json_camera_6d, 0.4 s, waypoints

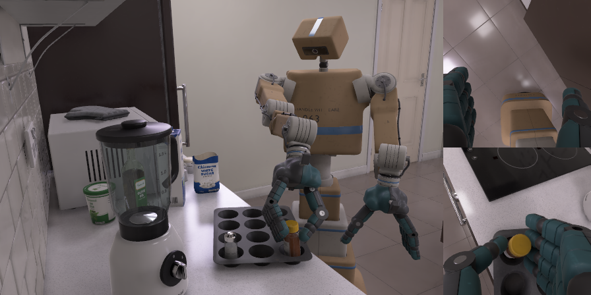R 167 197 852, -16 91 -39, -99 -14 7, 28, tips 0 -30 179, 43 24 184, 14 24 184, -14 25 184, -43 24 184. L 483 288 1103, -7 98 16, -98 -10 18, 156, tips 0 97 180, 43 -93 183, 14 -93 183, -14 -93 183, -43 -93 183. Camera 1409, -4 -97 -26
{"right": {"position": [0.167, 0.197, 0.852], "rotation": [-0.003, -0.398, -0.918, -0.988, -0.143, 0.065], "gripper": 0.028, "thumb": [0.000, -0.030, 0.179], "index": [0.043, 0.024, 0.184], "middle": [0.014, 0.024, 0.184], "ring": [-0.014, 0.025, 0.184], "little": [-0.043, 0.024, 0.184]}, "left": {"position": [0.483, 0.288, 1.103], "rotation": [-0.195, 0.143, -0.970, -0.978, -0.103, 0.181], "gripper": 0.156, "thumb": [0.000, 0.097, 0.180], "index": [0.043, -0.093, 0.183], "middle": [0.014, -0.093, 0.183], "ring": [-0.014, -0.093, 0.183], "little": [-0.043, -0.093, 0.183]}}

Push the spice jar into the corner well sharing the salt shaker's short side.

{"right": {"position": [0.168, 0.207, 0.860], "rotation": [-0.003, -0.398, -0.917, -0.988, -0.142, 0.066], "gripper": 0.013, "thumb": [0.000, -0.007, 0.172], "index": [0.043, 0.013, 0.180], "middle": [0.014, 0.013, 0.180], "ring": [-0.014, 0.011, 0.179], "little": [-0.043, 0.013, 0.180]}, "left": {"position": [0.483, 0.288, 1.103], "rotation": [-0.195, 0.143, -0.970, -0.978, -0.101, 0.182], "gripper": 0.156, "thumb": [0.000, 0.097, 0.180], "index": [0.043, -0.093, 0.183], "middle": [0.014, -0.093, 0.183], "ring": [-0.014, -0.093, 0.183], "little": [-0.043, -0.093, 0.183]}}
